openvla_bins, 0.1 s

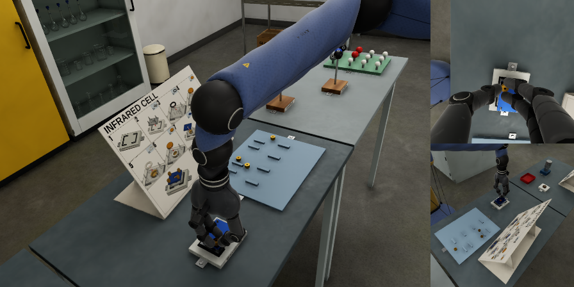R 7 219 790, 5 80 59, -86 -27 43, 0, tips 0 -12 175, 15 12 178, -15 8 177. Camera 684, -10 -82 -57

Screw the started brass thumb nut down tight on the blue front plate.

128 127 127 127 107 113 17 128 127 128 128 129 128 128 130 128
